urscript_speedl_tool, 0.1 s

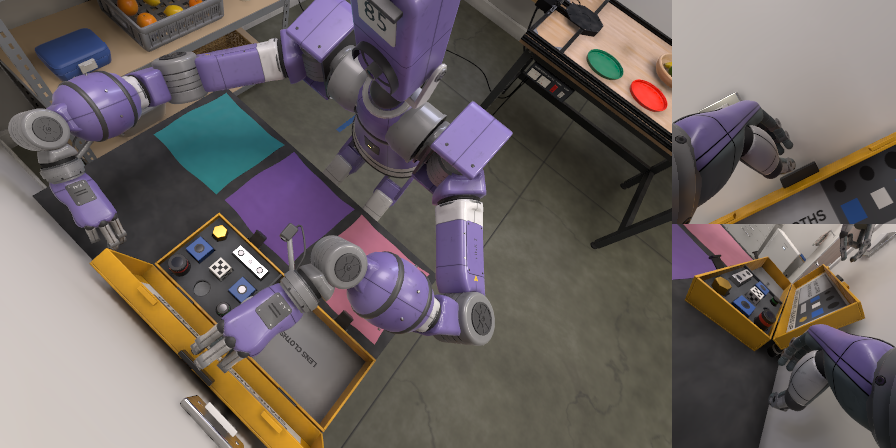R -322 755 285, -7 97 -22, 70 -11 -70, 43, tips 15 18 125, 23 76 125, 6 76 125, -10 40 66. L -64 557 46, -57 74 -36, 50 66 56, 13, tips 15 -33 124, 24 -61 126, 6 -61 125, -10 -41 66. Base. Camera 1663, 19 89 41, 98 -21 0

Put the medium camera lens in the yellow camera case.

speedl(in_tool([-0.009, -0.003, 0.006, 0.00, 0.00, 0.00]), a=5) # right
rq_move(140) # right
set_thumb([0.000, 0.000, 0.000]) # right
set_index([0.000, 0.000, 0.000]) # right
set_middle([0.000, 0.000, 0.000]) # right
set_ring([0.000, 0.000, 0.000]) # right
speedl(in_tool([0.004, 0.002, 0.007, 0.04, 0.03, -0.03]), a=5) # left
rq_move(221) # left
set_thumb([0.000, 0.000, 0.000]) # left
set_index([0.000, 0.000, 0.000]) # left
set_middle([0.000, 0.000, 0.000]) # left
set_ring([0.000, 0.000, 0.000]) # left
set_base([0.000, 0.000, 0.00])
